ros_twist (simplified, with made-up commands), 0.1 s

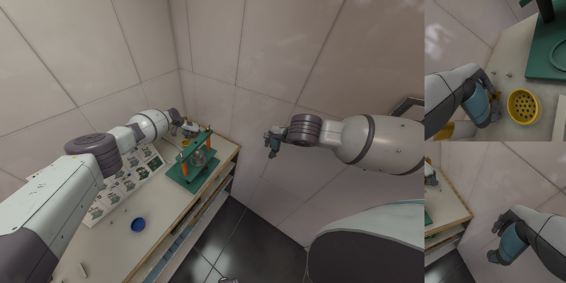R 476 -399 1033, 0 0 -100, 91 -42 0, 48, tips 21 23 153, 34 92 154, 10 92 155. L 867 -76 836, 27 2 -96, 0 100 2, 6, tips 24 -39 132, 27 -75 135, 9 -54 86. Base. Head -15 46. Camera 121 -21 1539, 67 -18 -72, -26 -97 0

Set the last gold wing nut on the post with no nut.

right_twist: {linear: {x: 0.000, y: 0.000, z: 0.000}, angular: {x: 0.00, y: 0.00, z: 0.00}}
right_gripper: {position: 0.049}
right_thumb: {thumb_x: 0.000, thumb_y: 0.000, thumb_z: 0.000}
right_index: {index_x: 0.000, index_y: 0.000, index_z: 0.000}
right_middle: {middle_x: 0.000, middle_y: 0.000, middle_z: 0.000}
left_twist: {linear: {x: 0.001, y: -0.003, z: 0.046}, angular: {x: 0.00, y: 0.00, z: 0.00}}
left_gripper: {position: 0.000}
left_thumb: {thumb_x: -0.009, thumb_y: 0.019, thumb_z: 0.015}
left_index: {index_x: -0.011, index_y: -0.027, index_z: 0.017}
left_middle: {middle_x: 0.000, middle_y: 0.002, middle_z: -0.013}
cmd_vel: {linear: {x: 0.000, y: 0.000}, angular: {z: 0.00}}
head: {pan: 0.00, tilt: 0.00}
